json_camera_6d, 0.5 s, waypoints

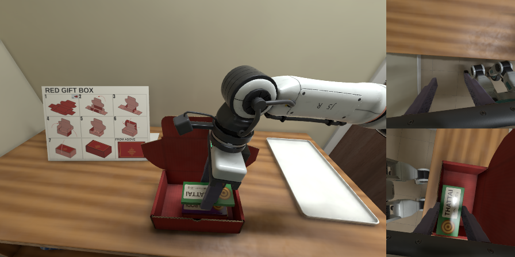R 32 155 352, -17 80 57, 5 -57 82, 54. L -407 180 230, 0 82 57, 99 -8 11, 70. Base. Camera 451, 0 -82 -57
{"right": {"position": [0.032, 0.155, 0.352], "rotation": [-0.984, -0.169, -0.056, 0.052, -0.573, 0.818], "gripper": 0.054}, "left": {"position": [-0.407, 0.180, 0.230], "rotation": [-0.139, -0.568, 0.812, 0.990, -0.080, 0.113], "gripper": 0.070}, "base": [0.000, 0.000, 0.000]}

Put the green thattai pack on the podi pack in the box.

{"right": {"position": [0.033, 0.193, 0.396], "rotation": [-0.983, -0.176, -0.045, 0.065, -0.568, 0.820], "gripper": 0.049}, "left": {"position": [-0.407, 0.180, 0.230], "rotation": [-0.139, -0.568, 0.812, 0.990, -0.080, 0.113], "gripper": 0.070}, "base": [0.000, 0.000, 0.000]}
